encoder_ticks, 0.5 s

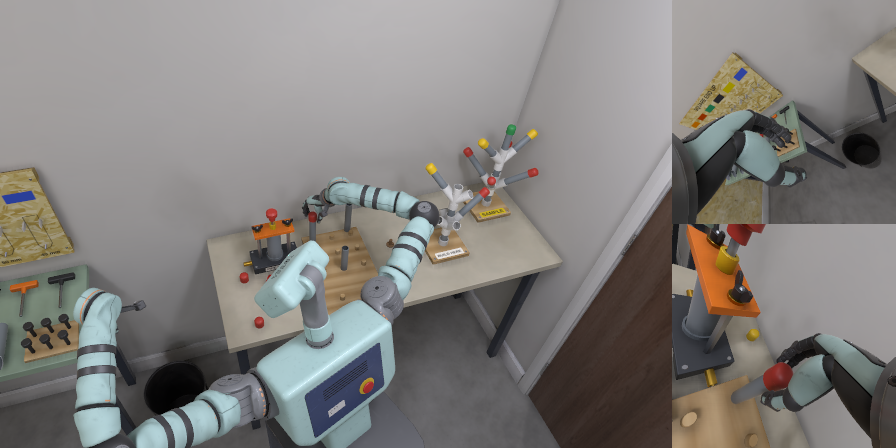R joints 92 93 -77 103 103 -55 41, 588 -349 149, 1 4 -100, 98 19 2, 41, tips 13 12 104, 20 65 105, 4 67 105. L joints 68 126 -22 113 142 -90 53, 419 382 362, 0 0 -100, -100 0 0, 40, tips 12 -13 105, 20 -66 106, 5 -65 105. Torso joints 148. Base. Camera -423 399 1417, 53 -45 -72, -62 -79 3
3093,3110,1175,3217,3214,1420,2509,41,13,12,104,20,65,105,4,67,105,2824,3481,1800,3332,3661,1024,2651,40,12,-13,105,20,-66,106,5,-65,105,148,0,0,2048

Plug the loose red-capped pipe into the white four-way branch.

3109,3098,1174,3213,3216,1379,2525,40,13,12,105,20,66,105,5,67,105,2823,3481,1800,3332,3660,1025,2651,41,12,-13,105,20,-66,106,5,-65,105,148,0,0,2048
